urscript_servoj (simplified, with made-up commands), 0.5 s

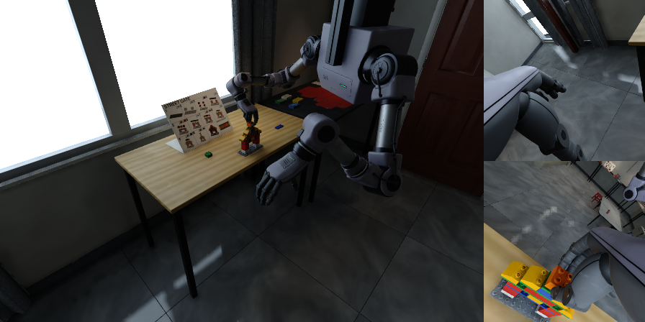R joints -4 52 115 92 -106 -92, 310 -375 176, 0 1 -100, -52 85 0, 25, tips 16 27 124, 22 67 125, 5 66 125, -12 43 56, -28 40 51. L joints 8 26 131 23 -99 17, 460 340 288, 0 0 -100, -100 0 0, 96, tips 15 12 123, 26 -105 124, 5 -106 125, -16 -106 122, -40 -102 103. Torso joints 533. Base. Camera 725 876 789, -23 -80 -55, -96 29 -1
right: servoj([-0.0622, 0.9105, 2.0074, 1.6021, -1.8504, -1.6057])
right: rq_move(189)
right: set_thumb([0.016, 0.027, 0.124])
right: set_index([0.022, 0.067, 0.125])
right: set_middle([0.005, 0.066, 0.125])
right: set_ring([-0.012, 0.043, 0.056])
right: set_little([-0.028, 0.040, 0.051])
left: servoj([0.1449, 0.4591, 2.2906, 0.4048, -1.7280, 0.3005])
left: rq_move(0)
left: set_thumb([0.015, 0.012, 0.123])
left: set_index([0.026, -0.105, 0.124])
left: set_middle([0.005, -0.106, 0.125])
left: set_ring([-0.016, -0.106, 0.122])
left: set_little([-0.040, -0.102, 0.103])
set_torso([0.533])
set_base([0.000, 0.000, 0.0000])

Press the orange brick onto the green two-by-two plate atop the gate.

right: servoj([-0.0537, 0.8874, 1.9963, 1.5878, -1.8774, -1.6299])
right: rq_move(228)
right: set_thumb([0.021, 0.070, 0.102])
right: set_index([0.020, 0.043, 0.116])
right: set_middle([0.005, 0.044, 0.114])
